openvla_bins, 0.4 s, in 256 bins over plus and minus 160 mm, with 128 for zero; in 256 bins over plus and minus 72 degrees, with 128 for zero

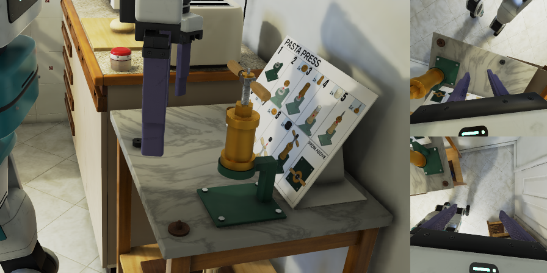R -61 -22 661, -8 89 46, 3 46 -89, 128. L -76 -113 1171, -7 89 45, -71 -37 61, 53. Base. Camera 658, 8 -89 -45

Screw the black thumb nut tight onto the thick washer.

128 128 128 128 128 128 255 90 166 192 129 109 118 105 128 128 128
